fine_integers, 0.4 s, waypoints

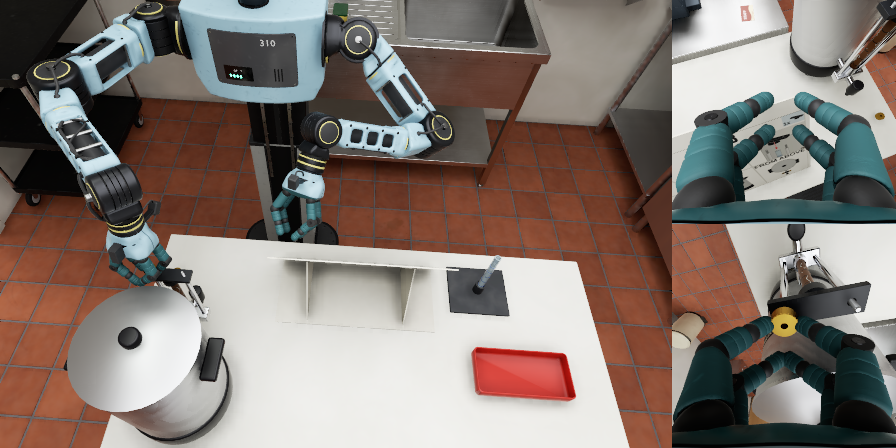R 613 -159 1203, 20 -4 -98, 20 98 0, 17, tips 19 -16 130, 19 17 130, -19 5 126, -19 -5 126. L 486 118 1200, 67 -24 -71, -34 -94 0, 17, tips 19 17 131, 19 -17 131, -19 -17 131, -19 17 131. Base. Camera 1004 223 1984, -57 -1 -82, -6 100 3
61334,-15887,120311,2970,29190,-345,1678,1900,-1597,12961,1857,1701,13037,-1857,475,12567,-1857,-455,12580,48570,11765,120017,27427,-4787,11392,1749,1858,1689,13099,1857,-1680,13087,-1857,-1680,13087,-1857,1671,13087,0,0,0

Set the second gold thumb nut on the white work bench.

60588,-14215,120561,-13157,26409,1355,201,1861,1335,11173,1857,-2886,9438,-1857,-2625,10065,-1857,2641,9981,48487,11795,120040,27429,-4785,11403,1769,1858,1711,13105,1857,-1682,13114,-1857,-1682,13114,-1857,1672,13114,-9,1,0
